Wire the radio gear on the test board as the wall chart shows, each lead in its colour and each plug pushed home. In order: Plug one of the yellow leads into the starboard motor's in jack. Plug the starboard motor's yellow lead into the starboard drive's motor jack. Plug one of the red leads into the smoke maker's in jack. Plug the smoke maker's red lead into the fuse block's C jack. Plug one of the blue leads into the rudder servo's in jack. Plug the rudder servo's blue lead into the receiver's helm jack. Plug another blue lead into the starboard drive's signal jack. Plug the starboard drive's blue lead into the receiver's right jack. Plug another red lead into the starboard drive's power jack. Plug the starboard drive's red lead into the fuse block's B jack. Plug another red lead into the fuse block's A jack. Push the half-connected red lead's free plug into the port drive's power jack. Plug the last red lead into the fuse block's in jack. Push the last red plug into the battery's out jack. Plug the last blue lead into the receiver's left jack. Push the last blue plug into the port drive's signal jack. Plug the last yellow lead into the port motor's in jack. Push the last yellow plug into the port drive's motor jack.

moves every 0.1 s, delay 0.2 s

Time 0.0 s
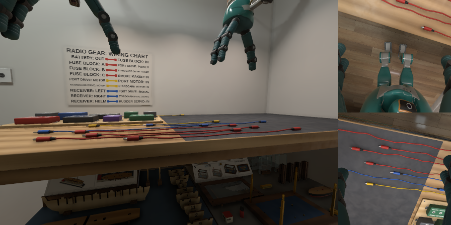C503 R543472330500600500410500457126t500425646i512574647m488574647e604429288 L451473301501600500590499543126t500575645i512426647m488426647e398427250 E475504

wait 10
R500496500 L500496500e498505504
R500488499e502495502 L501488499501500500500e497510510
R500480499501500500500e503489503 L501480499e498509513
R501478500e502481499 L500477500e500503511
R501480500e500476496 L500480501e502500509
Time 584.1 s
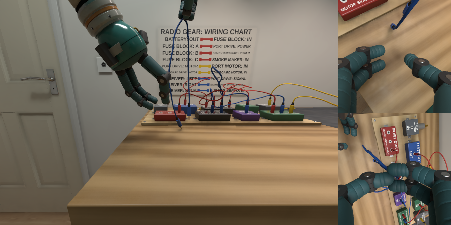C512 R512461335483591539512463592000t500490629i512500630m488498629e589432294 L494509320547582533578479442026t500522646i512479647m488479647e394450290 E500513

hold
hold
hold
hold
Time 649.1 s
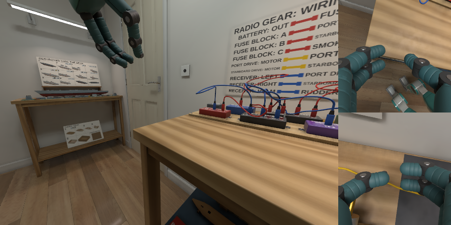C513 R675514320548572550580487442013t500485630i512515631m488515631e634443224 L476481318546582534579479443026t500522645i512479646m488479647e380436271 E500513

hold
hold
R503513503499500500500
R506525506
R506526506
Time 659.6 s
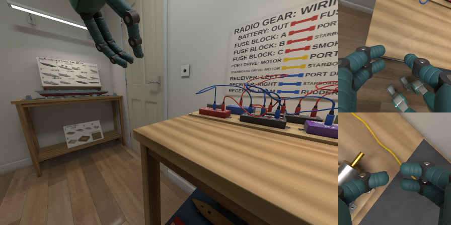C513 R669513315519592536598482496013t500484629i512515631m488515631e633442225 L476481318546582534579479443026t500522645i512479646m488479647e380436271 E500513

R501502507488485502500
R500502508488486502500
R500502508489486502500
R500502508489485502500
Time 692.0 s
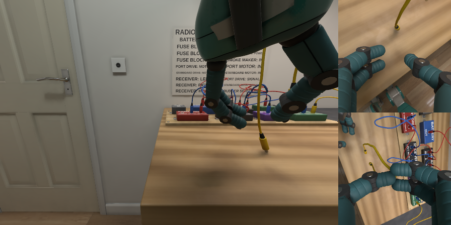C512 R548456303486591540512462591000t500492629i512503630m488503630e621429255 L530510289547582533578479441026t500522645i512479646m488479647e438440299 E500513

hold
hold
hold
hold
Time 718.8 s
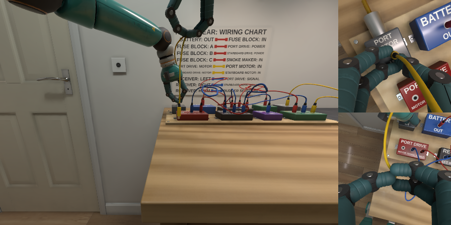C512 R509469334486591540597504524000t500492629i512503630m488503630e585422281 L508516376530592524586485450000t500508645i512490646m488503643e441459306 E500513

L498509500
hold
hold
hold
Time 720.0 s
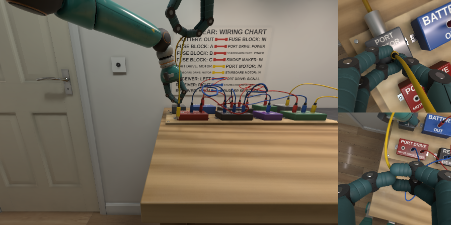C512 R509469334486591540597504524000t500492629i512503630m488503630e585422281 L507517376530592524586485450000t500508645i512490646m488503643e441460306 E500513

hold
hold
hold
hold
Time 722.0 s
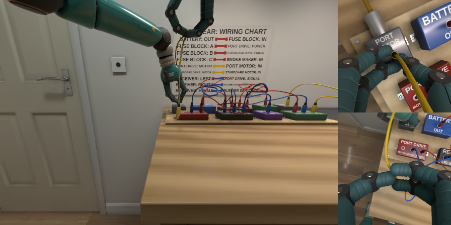C512 R509469334486591540597504524000t500492629i512503630m488503630e585422281 L507516376529593523586485450000t500510645i512488647m488502643e441459306 E500513

Lt500508499i500493499m500487501
Lt500508500i500491499m500484503
Lt500507501i500495500m500485504
Li500499500
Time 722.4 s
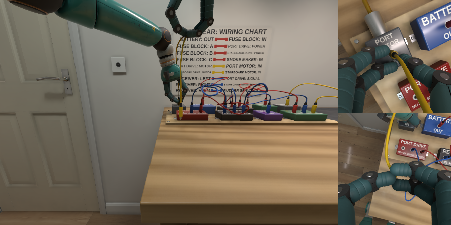C512 R509469334486591540597504524000t500492629i512503630m488503630e585422281 L507516376530593523586485450009t500515645i512484647m488495643e441459306 E500513

Lm500495501
L500501500
Lm500498500
L500501500
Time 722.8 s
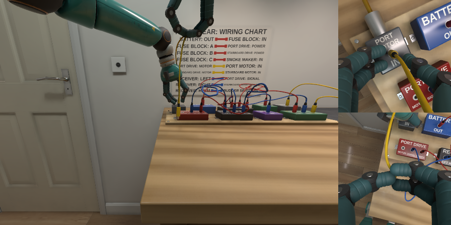C512 R509469334486591540597504524000t500492629i512503630m488503630e585422281 L507516376530593523586485450021t500520646i512481646m488483646e441459306 E500513

L499501499
L499499497
L498496496
L496493492e490490499
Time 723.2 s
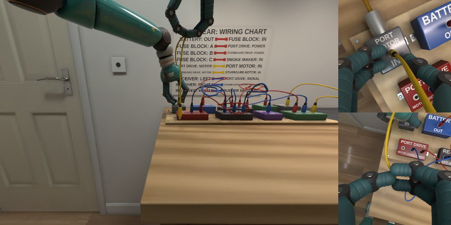C512 R509469334486591540597504524000t500492629i512503630m488503630e585422281 L507516376529593523586485450022t500520646i512481646m488481646e441459306 E500513

L494490488e484486497
L492486484
L491485481
L492488484
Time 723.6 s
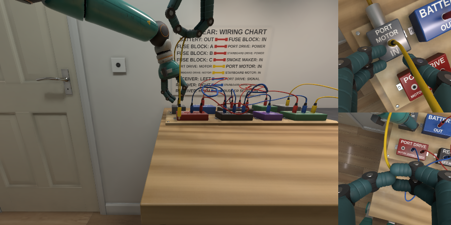C512 R509469334486591540597504524000t500492629i512503630m488503630e585422281 L505513372529593524586485450022t500520646i512481646m488481646e436456305 E500513

L496495492
L500499499499500500500
L501500500
hold
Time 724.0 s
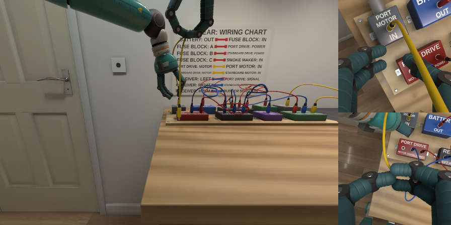C512 R509470334486591540597504524000t500492629i512503630m488503630e585423281 L502509366530593523586485451022t500520646i512481646m488481646e429451304 E500513

hold
hold
hold
hold
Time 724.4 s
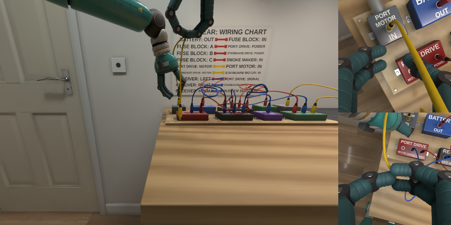C512 R509470334486591540597504524000t500492629i512503630m488503630e585423281 L502509366530593523586485451022t500520646i512481646m488481646e429451304 E500513

hold
hold
hold
R500506500 L492485499501500499500t500502500i500498500m500498500
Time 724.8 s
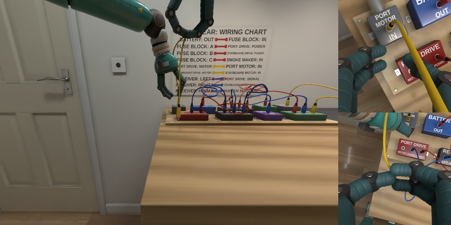C512 R509470334486591540597504524000t500492629i512503630m488503630e585423281 L502509366530593523586485451022t500520646i512481646m488481646e429451304 E500513

R500512500 L485472495502501498500
R499513500 L483472488502501498500t500502500
R499511500 L484481481502501498500
R499510500 L485489474502501497500
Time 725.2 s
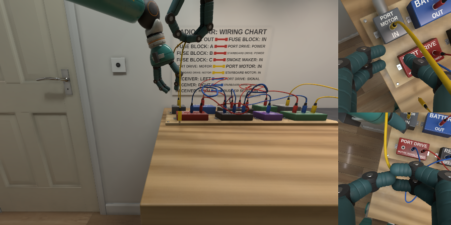C512 R509473334486591540597504524000t500492629i512503630m488503630e585423281 L498501365531592525585484450025t500521646i512479646m488480646e424448303 E500513

R498508500 L486496468502501497500
R497507499 L487501464502501498500
R496506499e496498500 L487502462502501498500e469492483
R494506500 L487503462501501497500e471494482
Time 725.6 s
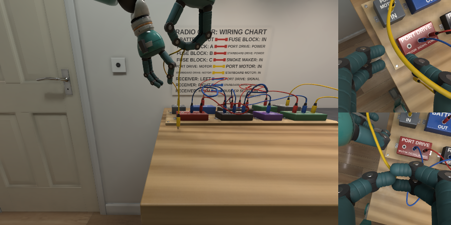C512 R509477334486591540597504524000t500492629i512503630m488503630e585425282 L492497353535589528584483448026t500522646i512479646m488479646e410444298 E500513

R492504499 L487503462501501497500e473496482
R491503499 L487503462502501498500
R489502499 L488502462502501498500
R489502499 L488503463501502498500
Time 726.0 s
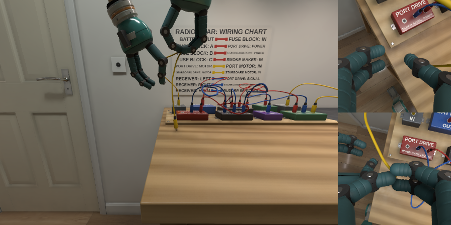C512 R506479334486591540597504524000t500492629i512503630m488503630e583424283 L486498336539587530582481447026t500522646i512479646m488479646e396441290 E500513

R489501500 L489504465501501498500
R490501500 L494510472502501497500
R493501499 L501517481502501497500e493504495
R496501500 L509524491501501498500
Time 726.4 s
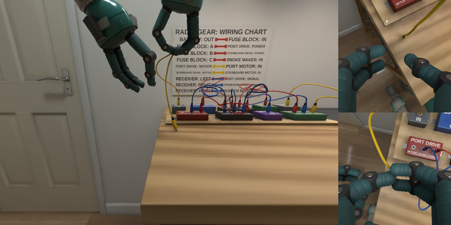C512 R501480334487591540597504524000t500492629i512503630m488503630e579424285 L481499320543585532581480445026t500522646i512479646m488479646e386441282 E500513

L514527497502501498500
L510519500
L503507500
hold
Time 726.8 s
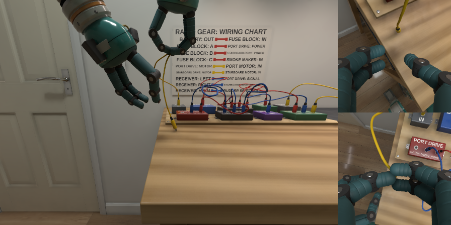C512 R499480334487591540597504524000t500492629i512503630m488503630e577424286 L485510317546582534579479443026t500522646i512479646m488479646e386445284 E500513

hold
hold
L503506503499507497500
L506512505498513495500
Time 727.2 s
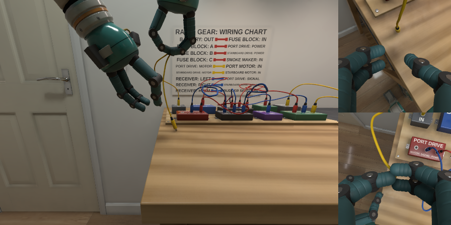C512 R499480334486591540597504524000t500492629i512503630m488503630e577424286 L485510317546582534579479443026t500522646i512479646m488479646e387446285 E500513

R500500500 L506515505497515494500
L507514505497514493500
L508512507498512493500
L508510508499511495500
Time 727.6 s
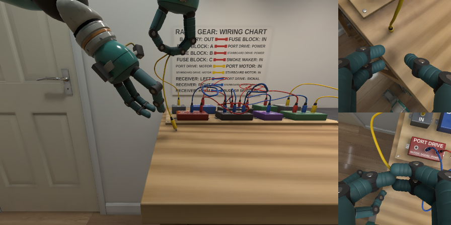C512 R499480333486591540597504524000t500492629i512503630m488503630e577424286 L487515318557579522566472431026t500522646i512479646m488479646e385450285 E500513

L509509509e506506508
L510507511500502499500
L510505512
L509505511
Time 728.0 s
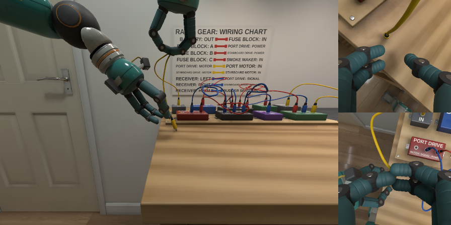C512 R499480333487591540597504524000t500492629i512503630m488503630e577424286 L491519321564576513556467424026t500522646i512479646m488479646e387455288 E500513

L505503507
hold
hold
hold
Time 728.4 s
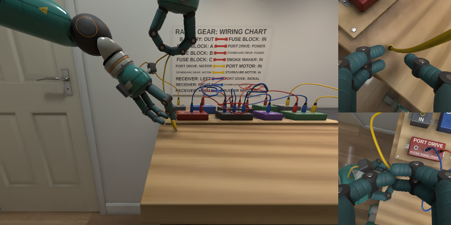C512 R499480333486591540597504524000t500492629i512503630m488503630e577424286 L495521325564576513555466424026t500522646i512479646m488479646e391457291 E500513

hold
L503502502
L505505504
L505507504
L505508503
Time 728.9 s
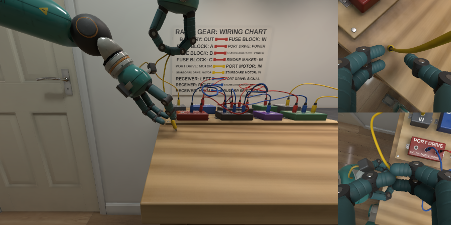C512 R499480333486591540597504524000t500492629i512503630m488503630e577424286 L495521326564576513555467424026t500522646i512479646m488479646e391457292 E500513

L504508502
L503507501
hold
L500501500500499500500
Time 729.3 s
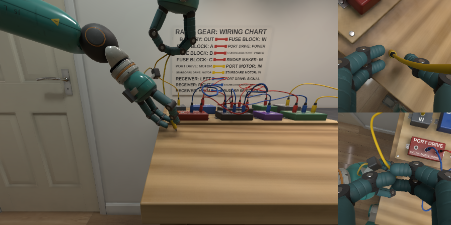C512 R499480333486591540597504524000t500492629i512503630m488503630e577424286 L497525327564576513555467423026t500522646i512479646m488479646e393459294 E500513

hold
hold
hold
Lt500495500i500505500m500505500
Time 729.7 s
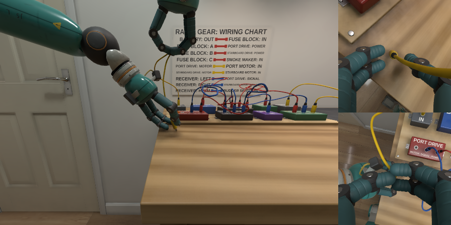C512 R499480333486591540597504524000t500492629i512503630m488503630e577424286 L498526327564576513556467424026t500522646i512479646m488479646e394460294 E500513

hold
Lt500495500
Lt500495500i500505500m500505500
Lt500495500i500505500m500505500
Lt500495500i500505500m500505500
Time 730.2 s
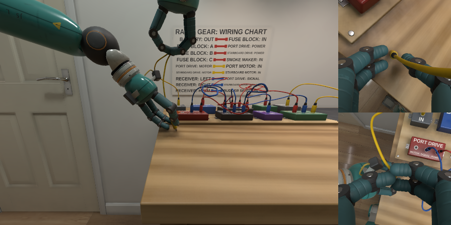C512 R499480333486591540597504524000t500492629i512503630m488503630e577424286 L498526327564576514556467424016t500517646i512483646m488484646e394460294 E500513

Lt500495500i500505500m500505500
Lt500495500i500505500m500505500
Lt500499500i500501500m500505500
Lm500505500
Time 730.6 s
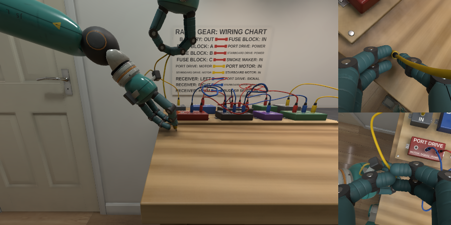C512 R499480333486591540597504524000t500492629i512503630m488503630e577424286 L498526327564576514556467424006t500512646i512488647m488489647e394460294 E500513

Lt500496499i500503499m500501500
Lt500492497i500507498m500503498
Lt500488495i500510496m500505497
Lt500489495i500511496m500506497
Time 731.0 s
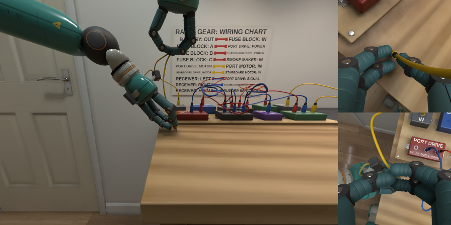C512 R499480333486591540597504524000t500492629i512503630m488503630e577424286 L497526327564576514556467424003t500511646i512488647m488494647e394460294 E500513

Li500512495
hold
hold
R512497500500498499500 L493487500
R524493500499497498500 L486473500500499501500
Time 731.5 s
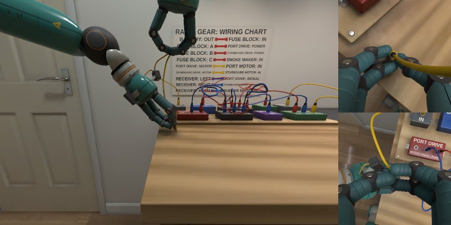C512 R499480333486591540597504524000t500492629i512503630m488503630e577424286 L498526327564576514556467424000t500508645i512488647m488498644e394460294 E500513

R525489500498496498500 L483468499500497503500e489478487
R521487500498495498500 L481470499500496505500
R518484501498496497500 L483469501500495506500
R517483502498496497500 L486468501499494506500
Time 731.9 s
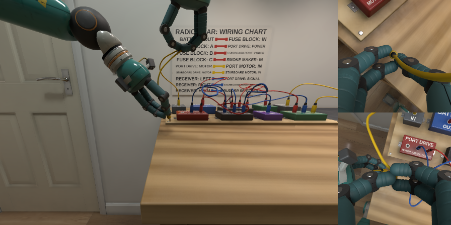C512 R507477333487592538596502528000t500492629i512503630m488503630e583425283 L492517327562577515558468425000t500508645i512488647m488498644e390454290 E500513

R515481503498496498500 L490465501499494506500
R515482504499496498500 L494465502500495507500
R515487507499496497500 L501470505500495507500
R517493510498496497500e504499497 L508477509499494506500e519481506
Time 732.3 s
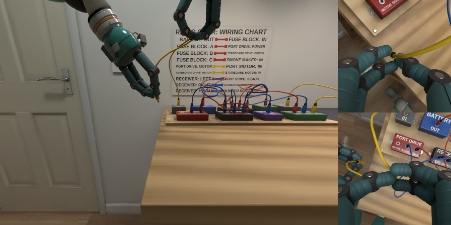C512 R515470334487593534594500534000t500492629i512503630m488503630e588424280 L486502328554582520567473431000t500508645i512488647m488498644e388446285 E500513

R522499515498496497500 L516486515499494506500
R526502518499496497500 L524493519500495506500
R527505521499496498500 L528499520500495506500
R526507521499496498500 L528502520500494506500t500492496i500513494
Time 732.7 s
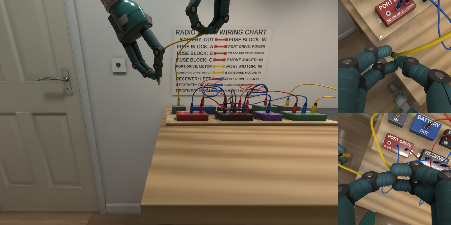C512 R521466337489594532592498539000t500492629i512503630m488503630e590424279 L488493331545586523574478436000t500508645i512488647m488498644e396438288 E500513

R521512518498496498500 L523509518500494506500
R516517515498496498500 L518516515500495505500
R510525512499496497500 L510526511500495505500
R506531509499496497500 L505532509501495505500e519506508
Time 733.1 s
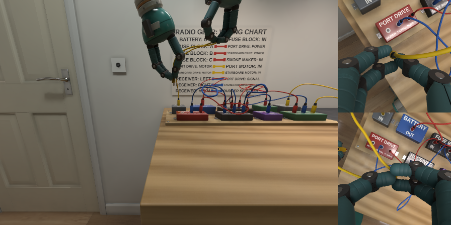C512 R534470346490595528589496546000t500492629i512503630m488503630e593429280 L500494340533591526581486443000t500508645i512489647m488498644e413436295 E500513

R503534507499495498500e501511506 L503535507501496504500e515508507
R502533506499496498500e500509505 L502533506
R500520503499498499500 L501521503500499500500
R499507501 L500507501
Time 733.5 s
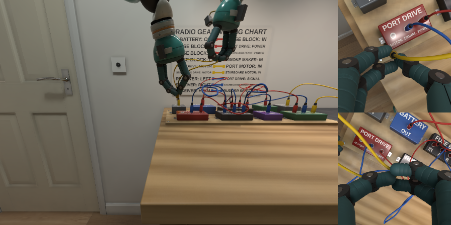C512 R538482350492596526585494552000t500492629i512503630m488503630e594434283 L503507344525593528586493449000t500508645i512489647m488498644e422439299 E500513

hold
hold
hold
hold
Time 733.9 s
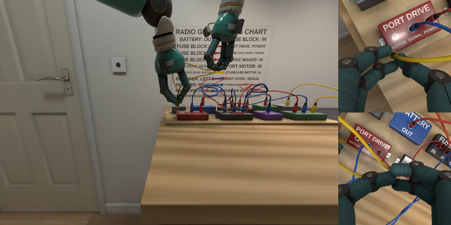C512 R538488351492597525584493554000t500492629i512503630m488503630e594435284 L504512345524593528586493450000t500508645i512489647m488498644e423441300 E500513

L505502506
L510503512499500499500
L511505512
L508505510500500499500
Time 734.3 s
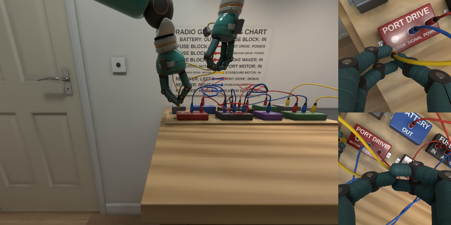C512 R538488351492597525584493554000t500492629i512503630m488503630e594435284 L505513347525593528586492450000t500508645i512489647m488498644e424442301 E500513

L505504506
L503504503500500499500
L501505501
L500506500
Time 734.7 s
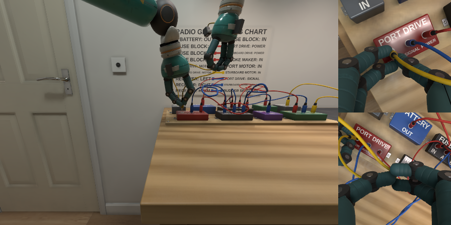C512 R538488351492597525584493554000t500492629i512503630m488503630e594435284 L508514351526593527586491450000t500508645i512489647m488498644e428445302 E500513

L500505500
L500504500
L500503500
hold
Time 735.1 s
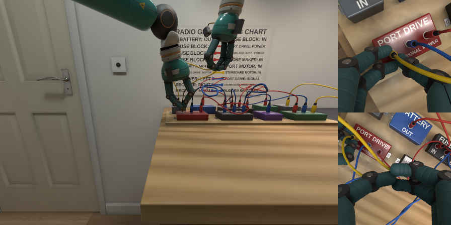C512 R538488351492597525584493554000t500492629i512503630m488503630e594435284 L509517351526593527586491450000t500508645i512489647m488498644e428447303 E500513

hold
Lt500486494i500518492m500506497
L501501500t500478488i500524488m500512493
Lm500512493
Li500525487
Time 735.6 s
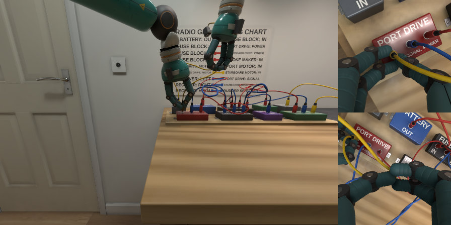C512 R538488351492597525584493554000t500492629i512503630m488503630e594435284 L509517351526593527586491450000t500508645i512489647m488499644e428447303 E500513

L500504500
L500506500
L500509500
L500511500
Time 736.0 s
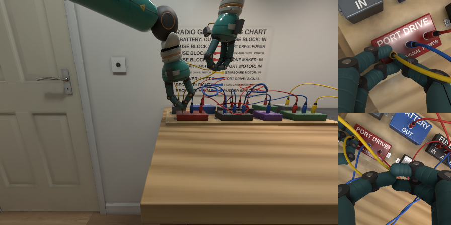C512 R538488351492597525584493554000t500492629i512503630m488503630e594435284 L509517351526592528586491450000t500507644i512489647m488501642e428447303 E500513

L499510500
hold
hold
L498509500
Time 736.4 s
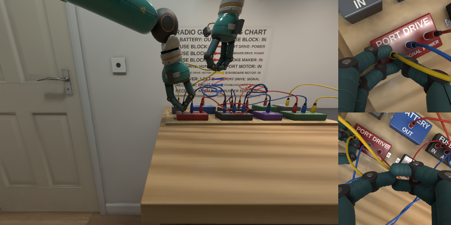C512 R538488351492597525584493554000t500492629i512503630m488503630e594436284 L509518351527592528586490449000t500507644i512489646m488501642e428448303 E500513

L497509500
L496509499
L496510500
L497509500
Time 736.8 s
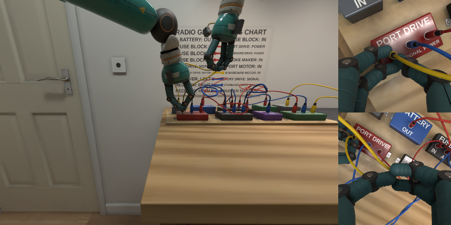C512 R538488351492597525584493554000t500492629i512503630m488503630e594436284 L509518351527592528586490449000t500507644i512489646m488501642e428448303 E500513

hold
L499507500
L500507500
L500506501
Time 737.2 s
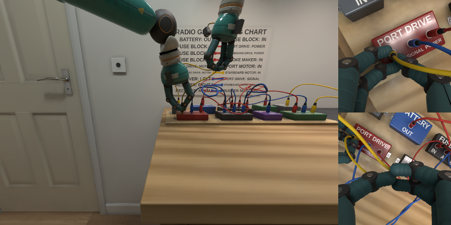C512 R538488351492597525584493554000t500492629i512503630m488503630e594436284 L508519351527592528586490449000t500507644i512489646m488501642e427448303 E500513

L500506500
L500506500
L500506500
hold
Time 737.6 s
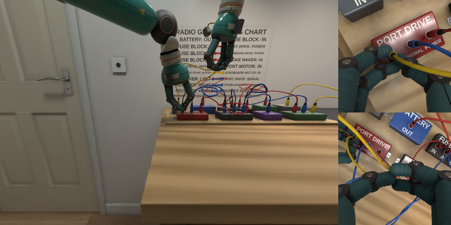C512 R538487351492597525584493554000t500492629i512503630m488503630e594435284 L509519351527592528586490450000t500507644i512489646m488501642e428448304 E500513

hold
L499506500
Lt500480489i500526486
hold
hold
L499507500
L499508500
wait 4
L499505500
L499503500
L499500500
L499498500
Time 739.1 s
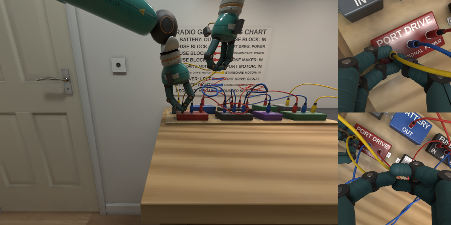C512 R538488351492597525584493554000t500492629i512503630m488503630e594436284 L509519351527592528586491449000t500507644i512489646m488501642e428448304 E500513

hold
hold
hold
L500499500t500490495i500514494m500505497
Lt500499500i500501500m500501500
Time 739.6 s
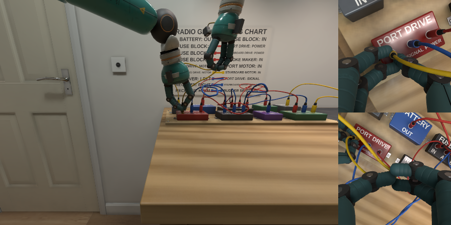C512 R538487351492597525584493554000t500492629i512503630m488503630e594435284 L509519351526593527586491450000t500507645i512489646m488501642e428448303 E500513

Lt500501500i500499500m500498500
Lt500502500i500498500m500497500
Lt500503499i500497499m500496499
Lt500509499i500493499m500489501
Lt500512500i500491499m500486503
